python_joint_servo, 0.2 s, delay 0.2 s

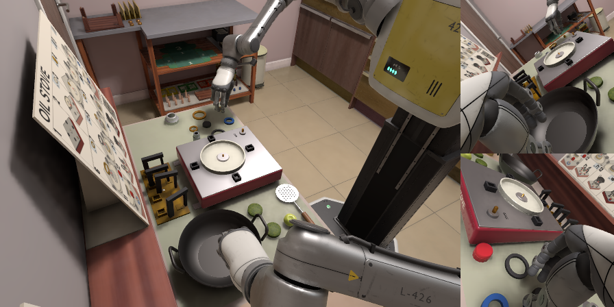R joints -23 86 -11 121 88 -21 -27, 420 -474 83, 11 5 -99, 76 64 12, 25, tips 15 30 135, 26 71 136, 7 72 135, -11 43 71. L joints 55 48 -51 85 110 -62 -57, 666 140 158, 0 -20 -98, 1 98 -20, 26, tips 15 -30 134, 25 -71 135, 7 -72 135, -11 -43 71. Torso joints 793. Base. Camera 799 350 699, -32 -64 -69, -90 44 1
right.servo_j([-0.407, 1.509, -0.191, 2.116, 1.544, -0.366, -0.475])
right.gripper.move(0.025)
right.move_thumb(0.015, 0.030, 0.135)
right.move_index(0.026, 0.071, 0.136)
right.move_middle(0.007, 0.072, 0.135)
right.move_ring(-0.011, 0.043, 0.071)
left.servo_j([0.966, 0.831, -0.891, 1.491, 1.922, -1.084, -0.991])
left.gripper.move(0.026)
left.move_thumb(0.015, -0.030, 0.134)
left.move_index(0.025, -0.071, 0.135)
left.move_middle(0.007, -0.072, 0.135)
left.move_ring(-0.011, -0.043, 0.071)
torso.move(0.793)
base.move(0.000, 0.000, 0.000)

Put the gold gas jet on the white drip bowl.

right.servo_j([-0.394, 1.483, -0.089, 1.876, 1.920, -0.642, -0.927])
right.move_thumb(0.015, 0.030, 0.134)
right.move_index(0.025, 0.071, 0.135)
right.move_ring(-0.011, 0.044, 0.071)
left.servo_j([0.965, 0.831, -0.891, 1.490, 1.922, -1.085, -0.992])
left.move_thumb(0.015, -0.029, 0.133)
